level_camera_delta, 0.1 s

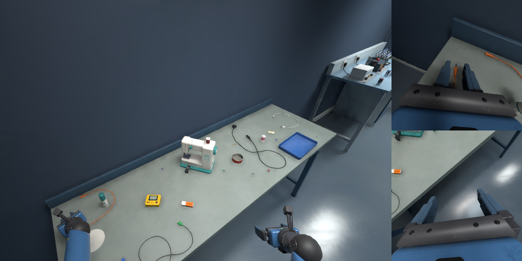R 290 748 363, -5 78 63, 100 0 8, 94. L -598 863 469, -68 53 51, 61 0 79, 30. Base. Camera 896, 0 60 80, 100 0 0

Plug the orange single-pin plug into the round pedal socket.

R500500500 L498514501500500500492 B500500500
